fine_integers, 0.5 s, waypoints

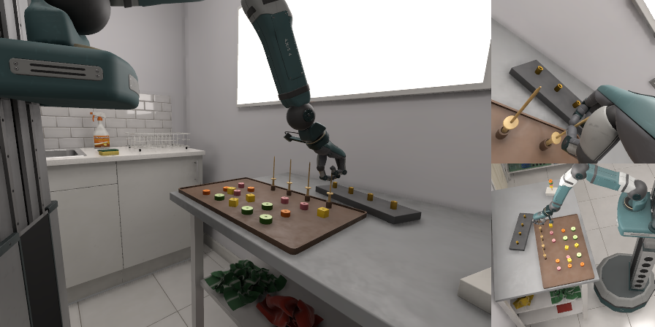R 691 -2 93, 11 0 -99, 99 -3 11, 0, tips 17 37 106, 19 53 108, 6 44 74. Base. Camera 185 -549 257, 37 92 -16, 93 -37 2
69127,-239,9254,21956,21321,1197,0,1721,3694,10630,1889,5290,10823,628,4361,7429,0,0,0

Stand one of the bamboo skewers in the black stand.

69137,-233,10796,21957,21319,1193,0,1824,3804,10522,1908,5062,10641,633,4372,6913,1,0,5
